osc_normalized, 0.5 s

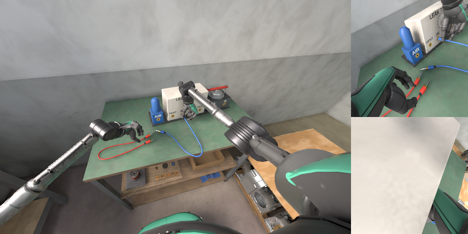R 601 -226 872, 0 42 -91, 7 -90 -42, 10, tips 19 38 125, 22 53 124, 4 72 125, -10 40 66, -22 39 59. L 498 54 894, -5 -25 -97, -97 24 -1, 27, tips 15 -26 124, 24 -67 125, 6 -68 125, -10 -40 66, -21 -39 59. Base. Camera 100 -22 1383, 70 -20 -69, -26 -96 1

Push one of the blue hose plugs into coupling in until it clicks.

[-0.080, -0.001, -0.003, 0.000, 0.000, 0.000, 1.00, -0.043, -0.048, 0.024, 0.002, 0.007, 0.010, 0.000, 0.000, 0.000, 0.000, 0.000, 0.000, 0.000, 0.000, 0.000, 0.000, 0.000, 0.000, 0.000, 0.000, 0.000, 0.44, 0.000, 0.000, 0.000, 0.000, 0.000, 0.000, 0.000, 0.000, 0.000, 0.000, 0.000, 0.000, 0.000, 0.000, 0.000, 0.002, -0.001, 0.002]
